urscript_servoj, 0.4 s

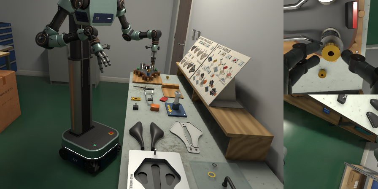R joints -28 26 143 7 -81 53, 380 -300 208, 55 -11 -83, 68 -51 52, 126, tips 0 -75 146, 12 74 147, -12 74 147. L joints -5 37 112 38 -103 -54, 389 377 140, 0 0 -100, -38 92 0, 31, tips 0 24 145, 12 -23 146, -12 -24 147. Torso joints 858. Base. Camera 1164 -1299 557, -42 83 -38, 87 49 9
servoj([-0.4860, 0.4604, 2.4990, 0.1161, -1.4215, 0.9281]) # right
rq_move(0) # right
set_thumb([0.000, -0.075, 0.146]) # right
set_index([0.012, 0.074, 0.147]) # right
set_middle([-0.012, 0.074, 0.147]) # right
servoj([-0.0804, 0.6531, 1.9592, 0.6719, -1.7981, -0.9383]) # left
rq_move(193) # left
set_thumb([0.000, 0.024, 0.145]) # left
set_index([0.012, -0.023, 0.146]) # left
set_middle([-0.012, -0.024, 0.147]) # left
set_torso([0.858])
set_base([0.000, 0.000, 0.0000])

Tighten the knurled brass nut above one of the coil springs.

servoj([-0.0868, 0.6582, 1.9647, 0.6757, -1.7878, -0.6635]) # left
rq_move(192) # left
set_thumb([0.000, 0.024, 0.146]) # left
set_index([0.012, -0.023, 0.147]) # left
set_base([0.000, 0.000, 0.0001])
